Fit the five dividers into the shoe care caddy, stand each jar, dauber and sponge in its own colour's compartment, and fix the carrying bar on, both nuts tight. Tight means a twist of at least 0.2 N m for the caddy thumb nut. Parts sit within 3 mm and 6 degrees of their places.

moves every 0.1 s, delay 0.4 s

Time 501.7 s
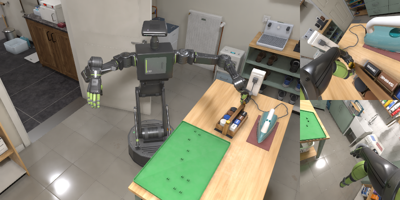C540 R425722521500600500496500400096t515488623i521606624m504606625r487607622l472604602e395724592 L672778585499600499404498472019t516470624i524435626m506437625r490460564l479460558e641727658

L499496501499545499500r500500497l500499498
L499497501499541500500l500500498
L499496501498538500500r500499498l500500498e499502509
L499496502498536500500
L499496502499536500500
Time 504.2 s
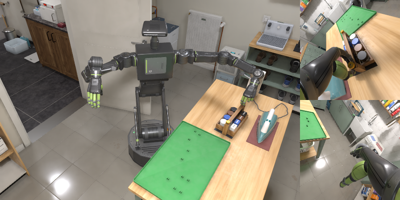C540 R425722521500600500496500400096t515488623i521606624m504606625r487607622l472604602e395724592 L672778585499600500551501586029t515475624i524430626m506431626r490458556l478459551e641726662

L498498501500464501500r500499503l500500502
L498498501500464501500r500500502l501501502e500499504
L499498501500463501500l500500502
L499498500500460500500l500500502
L499500500501456500500
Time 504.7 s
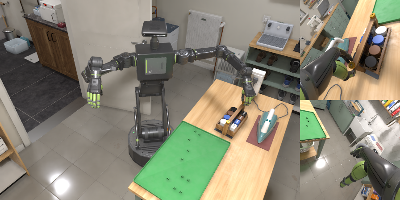C540 R425722521500600500496500400096t515488623i521606624m504606625r487607622l472604602e395725592 L672778585499600500476500597031t515475624i524430626m506430626r490460564l478461556e639723679

L499499500500453501500
L499499500500449501500
L499500500501446501500
L499500500502445502500e502510449
L499500501502445502500
